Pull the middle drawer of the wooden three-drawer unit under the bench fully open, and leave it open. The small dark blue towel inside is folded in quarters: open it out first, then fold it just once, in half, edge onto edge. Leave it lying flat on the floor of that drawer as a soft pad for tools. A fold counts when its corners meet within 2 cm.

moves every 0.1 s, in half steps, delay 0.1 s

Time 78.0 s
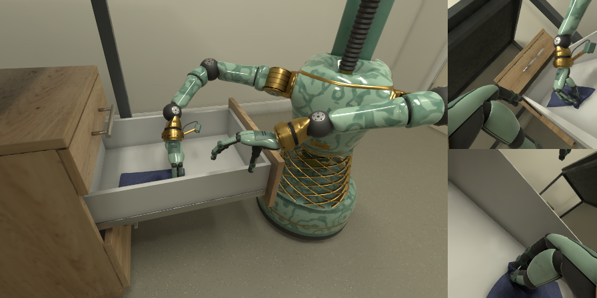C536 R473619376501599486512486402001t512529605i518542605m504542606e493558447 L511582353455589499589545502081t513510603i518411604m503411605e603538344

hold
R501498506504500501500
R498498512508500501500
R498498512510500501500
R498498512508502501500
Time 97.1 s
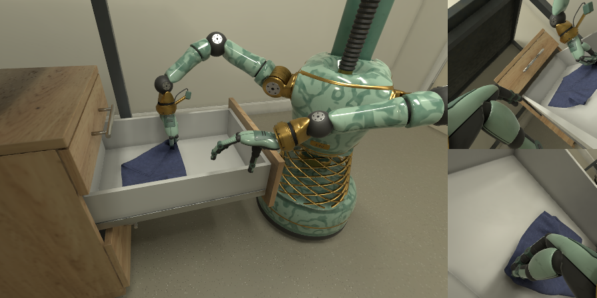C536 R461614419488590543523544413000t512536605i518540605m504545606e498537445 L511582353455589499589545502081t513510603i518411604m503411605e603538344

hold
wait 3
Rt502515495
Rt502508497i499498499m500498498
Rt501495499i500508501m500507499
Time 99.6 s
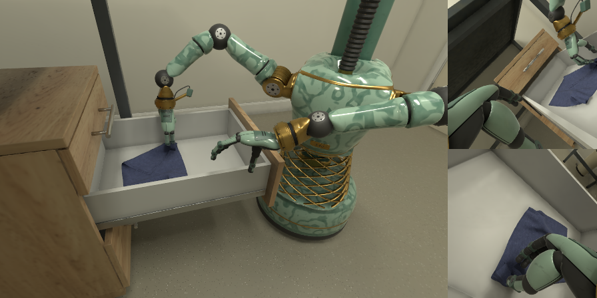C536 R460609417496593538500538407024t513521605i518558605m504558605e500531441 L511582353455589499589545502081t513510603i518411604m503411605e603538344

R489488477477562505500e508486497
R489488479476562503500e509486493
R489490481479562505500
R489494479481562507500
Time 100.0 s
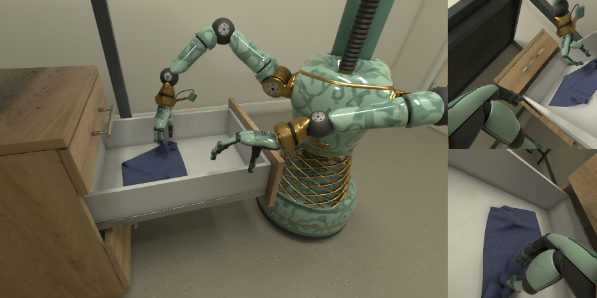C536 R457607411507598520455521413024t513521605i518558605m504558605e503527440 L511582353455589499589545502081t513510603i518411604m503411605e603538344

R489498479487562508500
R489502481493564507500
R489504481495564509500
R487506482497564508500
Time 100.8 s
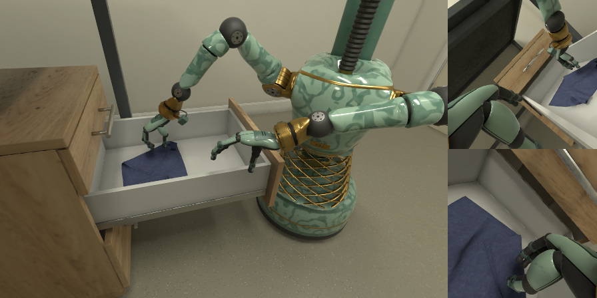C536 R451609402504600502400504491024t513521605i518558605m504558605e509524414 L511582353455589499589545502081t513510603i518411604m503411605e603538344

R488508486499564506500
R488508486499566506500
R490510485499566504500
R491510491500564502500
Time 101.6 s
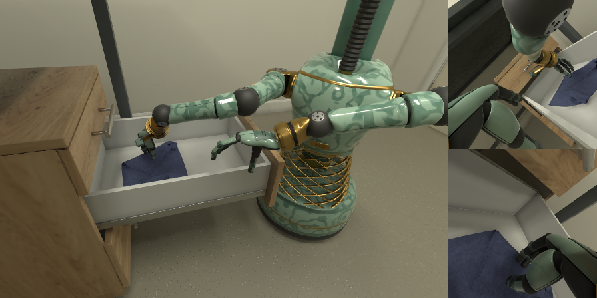C536 R446613397500600501433499574024t513521605i518558605m504558605e518558384 L511582353455589499589545502081t513510603i518411604m503411605e603538344

R500500500500520502500
R502500502
hold
hold
R497508490498506500500
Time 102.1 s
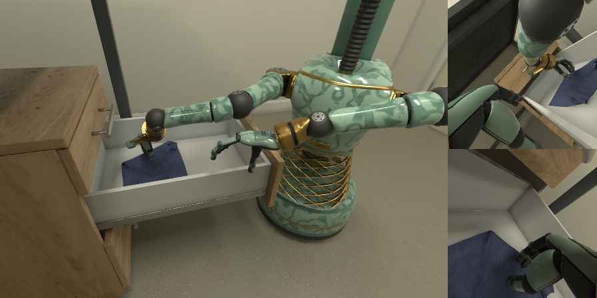C536 R445614397499600502443498582024t513521605i518558605m504558605e514561386 L511582353455589499589545502081t513510603i518411604m503411605e603538344

R491518481498512500500
R494522483500512500500
R496520488500510500500
R499518494
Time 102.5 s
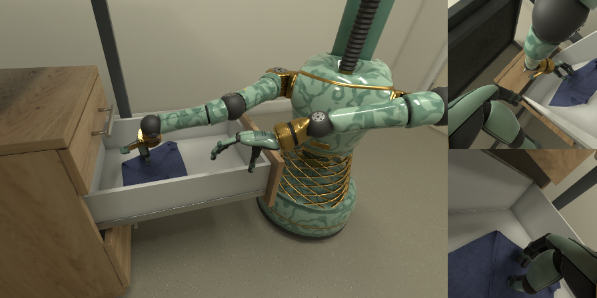C536 R444617394499600502449498586024t513521605i518558605m504558605e509565391 L511582353455589499589545502081t513510603i518411604m503411605e603538344

R502516500
R504512501498500500500
R505510503
hold
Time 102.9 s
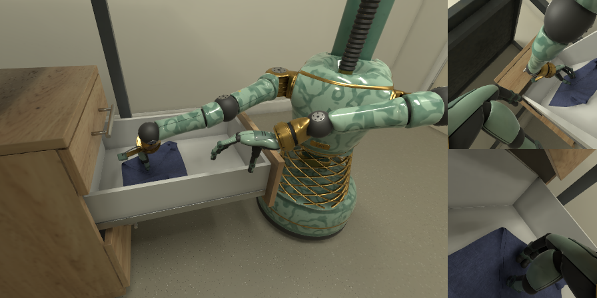C536 R443621393499600502451498587024t513521605i518558605m504558605e506568394 L511582353455589499589545502081t513510603i518411604m503411605e603538344

hold
Rt500500499
hold
R504502501t500505500i500495500m500495500
Rt500504500
R504502501t500504500i500494500m500495500
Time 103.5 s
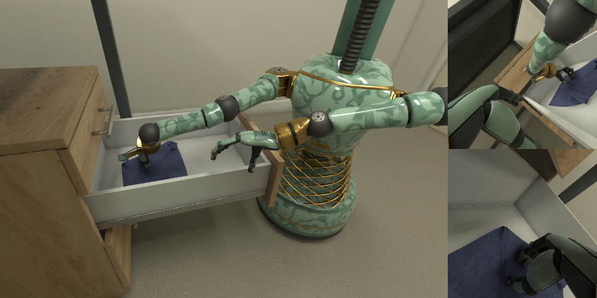C536 R443622393499600501451499587023t513522604i518557606m504557605e506568394 L511582353455589499589545502081t513510603i518411604m503411605e603538344

R502504502t500505500i500494500m500494500
Ri500494500m500494500
Rt500505500i500493500m500494500
Rt500506500i500493500m500494500
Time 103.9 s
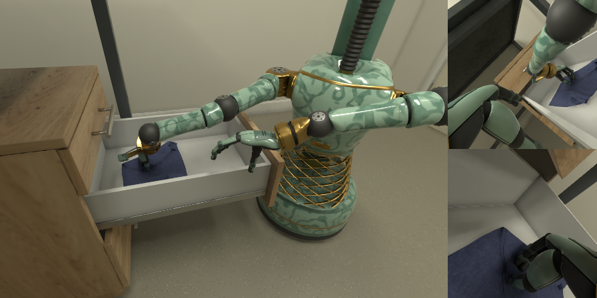C536 R443622392499600501451499587013t512525605i518550606m504550606e506568395 L511582353455589499589545502081t513510603i518411604m503411605e603538344

Rt500507499i500493499m500494499
R505504503t500503499i500492498m500494499
Ri500493498m500494500
Rm500495500
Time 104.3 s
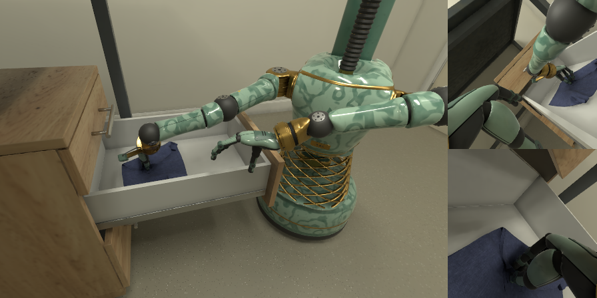C536 R443622392499600501451499587002t512528605i518542605m504543605e506568395 L511582353455589499589545502081t513510603i518411604m503411605e603538344

Rt501505499i500499499m500500499
R504500501t501510498i499496499m500499499
R504494501t501515496i499493497m500498498
R503484504t502516495m500496498
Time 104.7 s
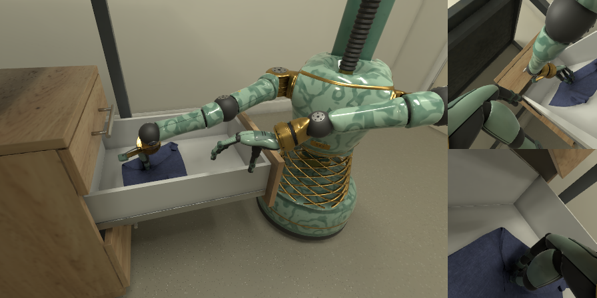C536 R443622392500600501451499587000t512528605i518540605m503541605e506568395 L511582353455589499589545502081t513510603i518411604m503411605e603538344

R503474506
R503468508i498491496
R501466510m501496498
R501470510
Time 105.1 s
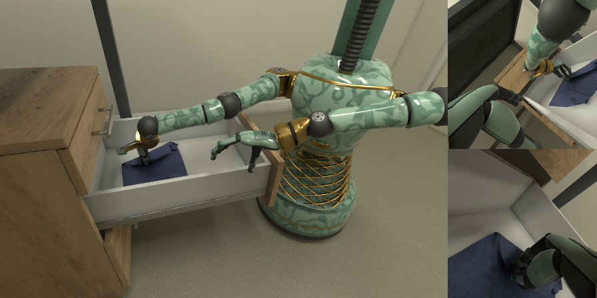C536 R443616393500600501451499587000t513530605i519540605m503540605e507565393 L511582353455589499589545502081t513510603i518411604m503411605e603538344

R503478508
R503484506
hold
hold
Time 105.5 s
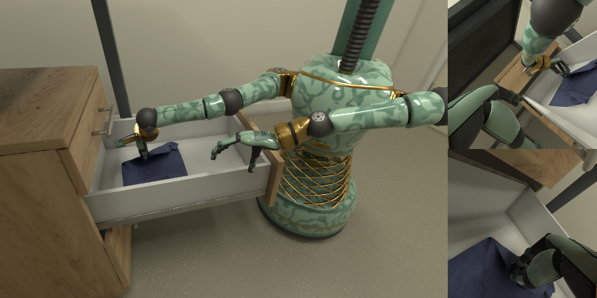C536 R442612394499600501451499587000t513530605i519540605m504540605e508562392 L511582353455589499589545502081t513510603i518411604m503411605e603538344

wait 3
R504498501
hold
R505498503
hold
hold
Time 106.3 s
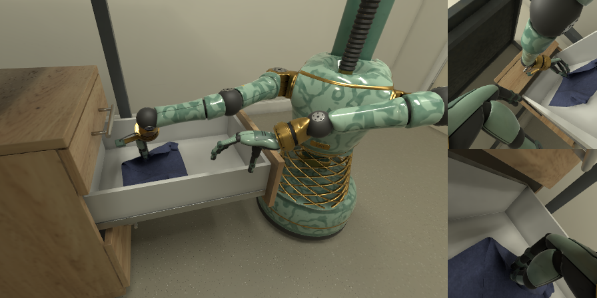C536 R443612395499600501451499587000t513530605i519540605m504540605e508562391 L511582353455589499589545502081t513510603i518411604m503411605e603538344

hold
R486494516503488504500
R470488533507474505500
R465488539509468507500
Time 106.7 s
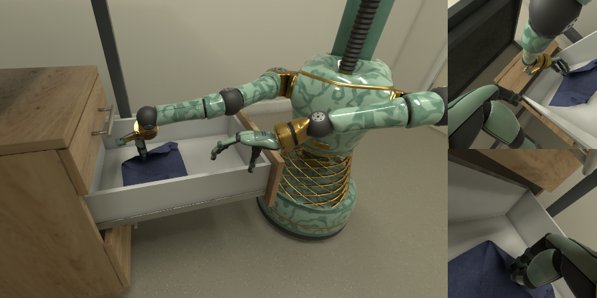C536 R440611397498600503445497584000t513530605i519540605m504540605e508561391 L511582353455589499589545502081t513510603i518411604m503411605e603538344

R463492540507468507500
R463502538507468509500
R465512535510468511500e493516505
R468522533510470511500e491522509
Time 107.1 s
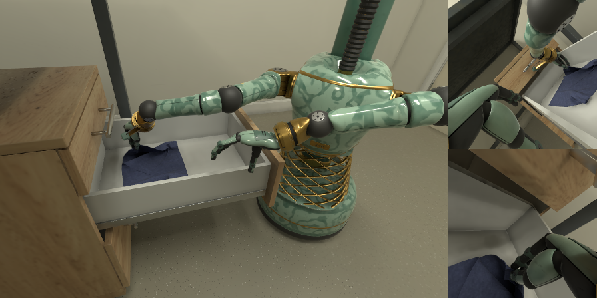C536 R431611405491599507427488567000t513530605i519540605m504540605e508560392 L511582353455589499589545502081t513510603i518411604m503411605e603538344

R474528528508474511500e491522509
R481528523505480509500e491524509
R488526516503486506500
R495514507
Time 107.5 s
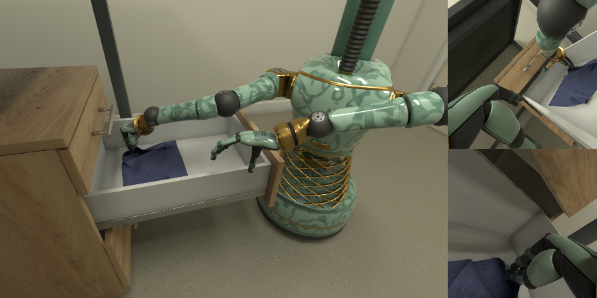C536 R425617411483598510417480552000t513530605i519540605m504540605e506564393 L511582353455589499589545502081t513510603i518411604m503411605e603538344

R500502502500498502500
R502498502
hold
R502498502502498500500
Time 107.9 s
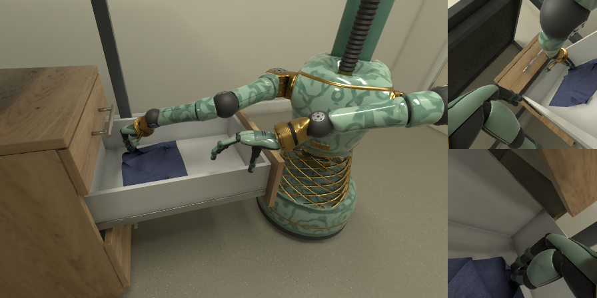C536 R424618412482598510416479550000t513530605i519540605m504540605e506565394 L511582353455589499589545502081t513510603i518411604m503411605e603538344

R497498505510492501500
R491500509518486501500
R490502512523482503500
R490500512523482503500
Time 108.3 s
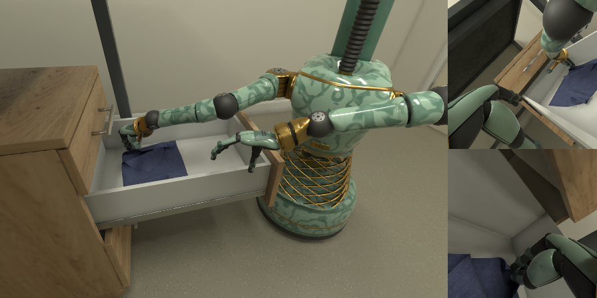C536 R423619413480596519413474541000t513530605i519540605m504540605e506566395 L511582353455589499589545502081t513510603i518411604m503411605e603538344

R492500511521484503500
R493500509518486501500
R497500505510492501500
R500498502
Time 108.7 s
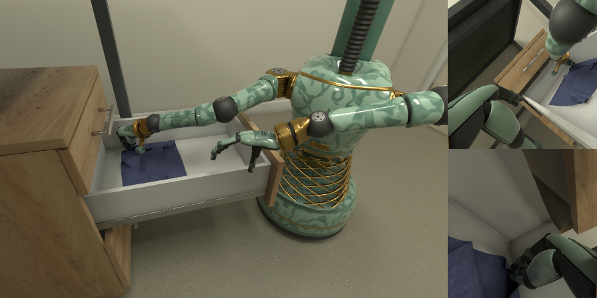C536 R420619415476592530409468527000t513530605i519540605m504540605e505570395 L511582353455589499589545502081t513510603i518411604m503411605e603538344

hold
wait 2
Rt501509497i498497498m500501499
Rt500501499i499506500m500509500
Rt500495500i500516502m500513501
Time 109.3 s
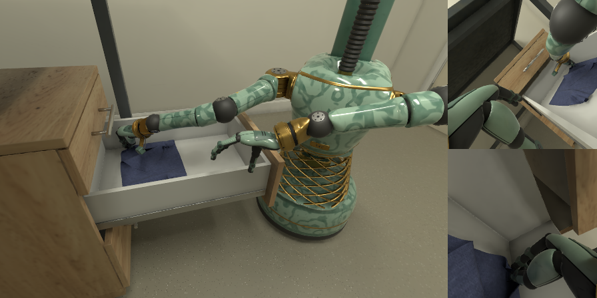C536 R420619415476592530409468527000t512530604i518541605m504541605e505570396 L511582353455589499589545502081t513510603i518411604m503411605e603538344

Rt501493500i500513500m500513501
Rm500507501
Rm500503500
Ri500501500
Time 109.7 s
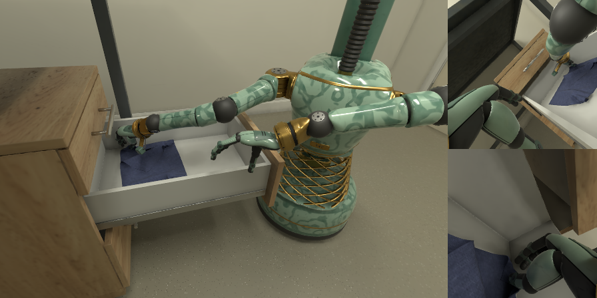C536 R420619415476592530409468527018t513525604i518555605m504554605e505570396 L511582353455589499589545502081t513510603i518411604m503411605e603538344

hold
hold
Ri500499500m499501500
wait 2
R504498501
R508494501
R514482498
R518468495500496500500
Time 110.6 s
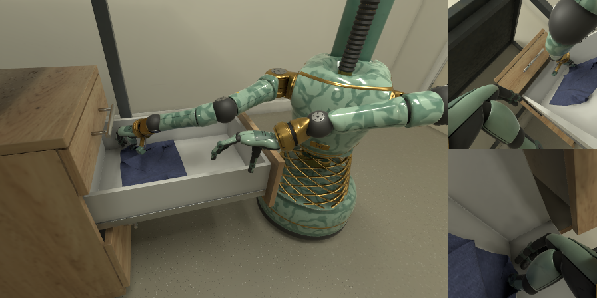C536 R421619415476592530409468527018t513524604i518554605m503555605e506569395 L511582353455589499589545502081t513510603i518411604m503411605e603538344

R525468488495488497500
R530474482493478493500m501500500
R533482475491472491500
R535488473489470492500
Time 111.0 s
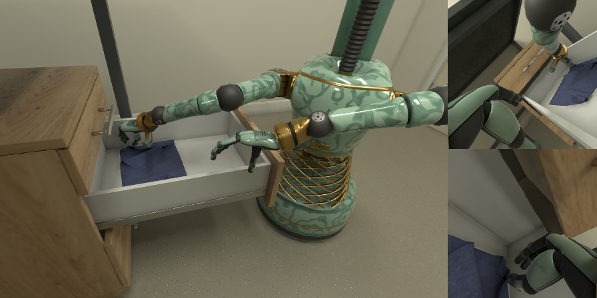C536 R425613412476594525406471519018t513524604i518554605m503555605e508556392 L511582353455589499589545502081t513510603i518411604m503411605e603538344

R534488471488470490500
R534488469490468489500
R534488469491468491500
R536490467488468490500
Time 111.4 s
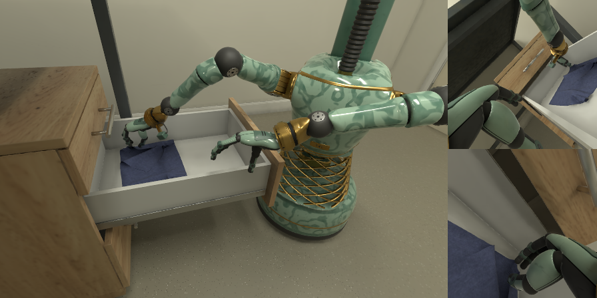C536 R433610405478597512402478498018t513524604i518554605m504555605e507537402 L511582353455589499589545502081t513510603i518411604m503411605e603538344

R537494464492468489500
R541498462497468490500
R545500459499468492500
R545502459501466492500
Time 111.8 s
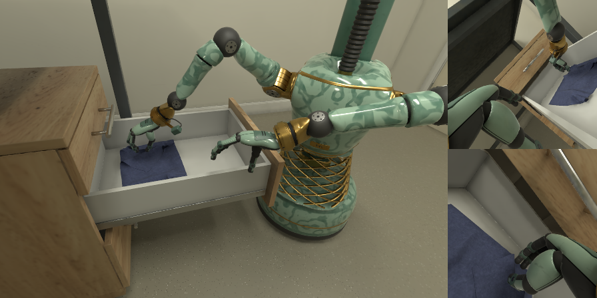C536 R441609397484599503405485474018t513524604i518554605m504555605e506529414 L511582353455589499589545502081t513510603i518411604m503411605e603538344

R545504461501466490500
R545504459501468490500
R545504459501468490500
R543502460499468490500
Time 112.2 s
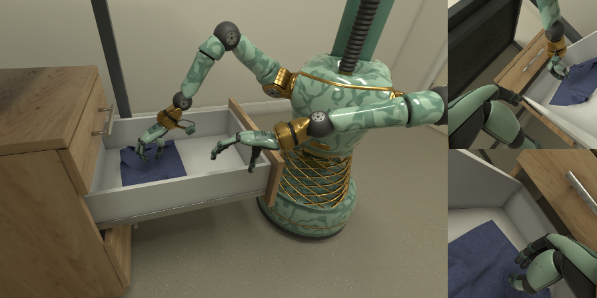C536 R450610388489599500412490453018t513524604i518554605m504555605e505527418 L511582353455589499589545502081t513510603i518411604m503411605e603538344

R539502464499470492500
R536502469499474494500
R531502473499478494500
R523500479499484494500
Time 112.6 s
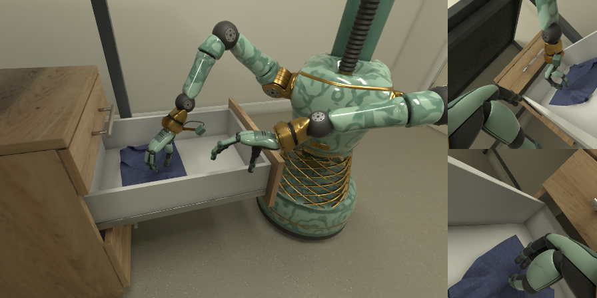C536 R460611379496600498426496432018t513524604i518554605m504555605e504527421 L511582353455589499589545502081t513510603i518411604m503411605e603538344

R512500488499492496500
R504500497500496500500
hold
hold
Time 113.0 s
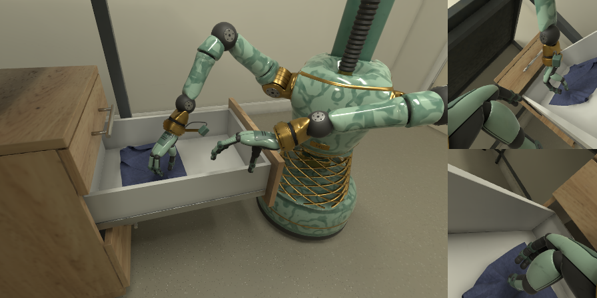C536 R463611376499600498432498426018t513524604i518554605m504555605e504528422 L511582353455589499589545502081t513510603i518411604m503411605e603538344

hold
hold
hold
R500500500
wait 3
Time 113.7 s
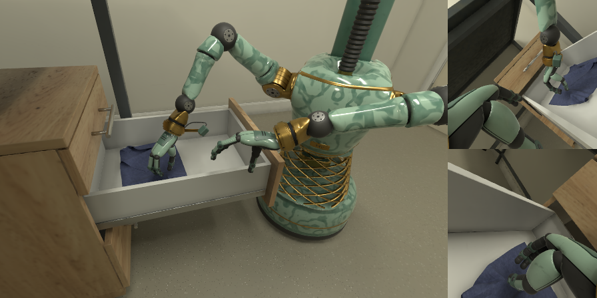C536 R463611376499600498432498426018t513524604i518554605m504555605e503528422 L511582353455589499589545502081t513510603i518411604m503411605e603538345

R505508495500490500500t500501500i500499500
R509518491500480500500t500505499i500496499m500498499
R508522489500476500500t500501500i500499500m500499500
R508520489500474500500t500504499i500497499m500498499
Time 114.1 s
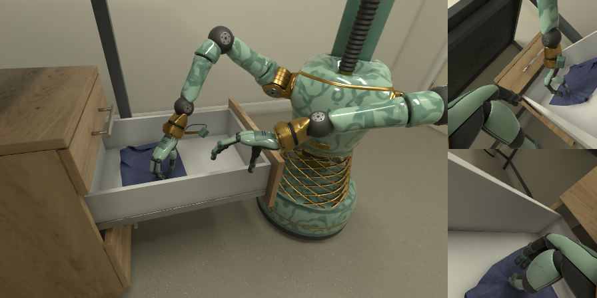C536 R464613375499600498438498422016t513525604i518553605m504555605e501530423 L511582353455589499589545502081t513510603i518411604m503411605e603538345

R507520491500478500500t500508498i499495498m500497499
R505520493500484500500t500499500i499500500m499500500
R503518495500492500500t500502500i500499500m500499500
R502516500t499495502i500503502m500500501
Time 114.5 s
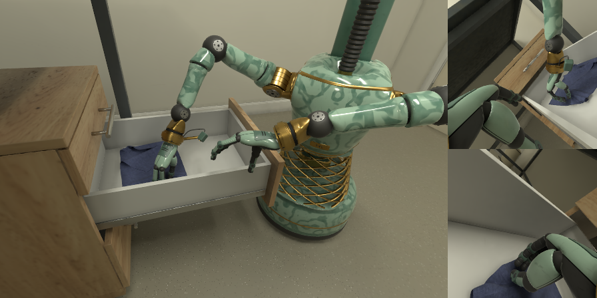C536 R465619372499600498452498412009t513530603i517550604m503553604e497536426 L511582353455589499589545502081t513510603i518411604m503411605e603538345

R502514502t500500501i500501500
R502510500t500497501i500502501
R502504500
hold
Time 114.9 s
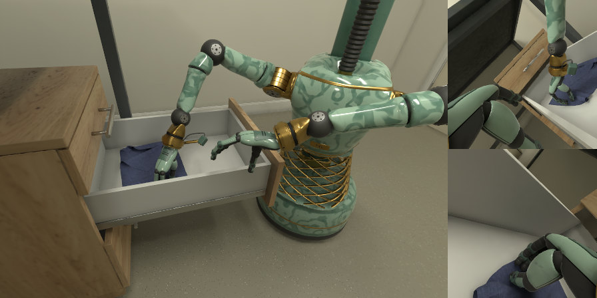C536 R465622372499600498453498412013t513527604i517552605m504553605e496539426 L511582353455589499589545502081t513510603i518411604m503411605e603538344

Rt500499500
hold
R502500500
R503500492500506500500
R505502481500514500500
R507502477500516502500
